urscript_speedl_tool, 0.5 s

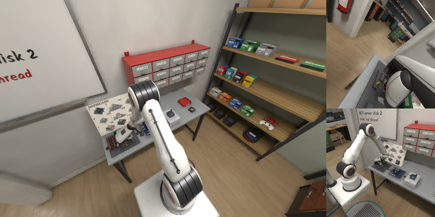R -310 853 448, -7 99 8, -84 -2 -54, 0, tips 24 51 155, 26 79 157, 9 63 94, -14 58 85, -30 58 77. Base. Camera 880, 0 70 72, 100 0 0

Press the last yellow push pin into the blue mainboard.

speedl(in_tool([-0.001, -0.001, -0.009, 0.00, 0.00, 0.00]), a=5)
rq_move(255)
set_thumb([0.002, 0.001, -0.002])
set_index([0.000, 0.000, 0.000])
set_middle([0.000, 0.000, 0.000])
set_ring([0.001, 0.002, -0.002])
set_little([-0.001, 0.000, -0.002])
set_base([0.000, 0.000, 0.000])
